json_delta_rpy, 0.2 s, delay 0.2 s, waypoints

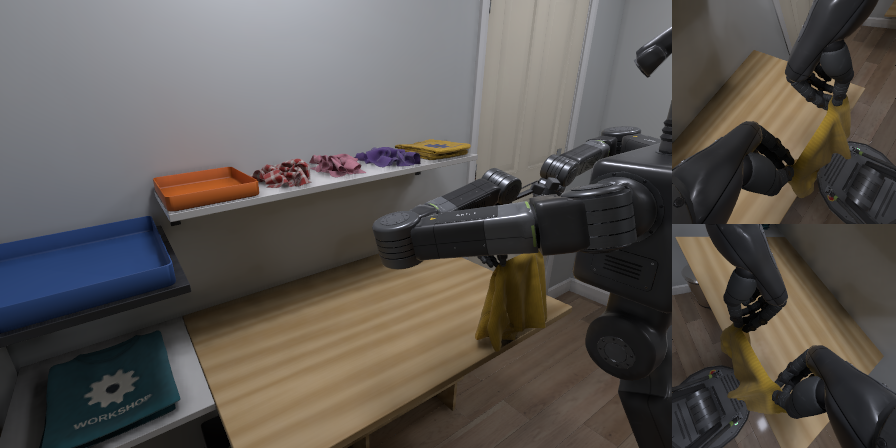R 274 -69 1039, -36 0 -93, 81 49 -32, 0, tips 17 38 124, 22 54 126, 4 52 126, -13 47 122, -28 48 109. L 274 62 1039, -36 0 -93, -85 42 33, 0, tips 15 -40 123, 22 -53 126, 4 -50 126, -13 -47 122, -27 -49 109. Base. Camera -259 877 1493, 80 -48 -35, -53 -85 -5

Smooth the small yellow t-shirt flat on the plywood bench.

{"right": {"position": {"x": 68.1, "y": -1.3, "z": -61.8}, "rotation": {"roll": 0.0, "pitch": -0.3, "yaw": 0.0}, "thumb": {"thumb_x": -0.6, "thumb_y": 18.4, "thumb_z": -7.2}, "index": {"index_x": -1.6, "index_y": -11.6, "index_z": -4.5}, "middle": {"middle_x": 0.3, "middle_y": -6.8, "middle_z": -3.3}, "ring": {"ring_x": 0.0, "ring_y": 0.4, "ring_z": -0.1}}, "left": {"position": {"x": 68.2, "y": -0.5, "z": -61.5}, "rotation": {"roll": -0.1, "pitch": -0.3, "yaw": 0.1}, "thumb": {"thumb_x": 1.8, "thumb_y": -14.4, "thumb_z": -5.5}, "index": {"index_x": -1.7, "index_y": 11.2, "index_z": -4.5}, "middle": {"middle_x": 0.6, "middle_y": 4.9, "middle_z": -2.6}}, "base": {"forward": -0.3, "left": 0.2, "turn_left": 0.0}}
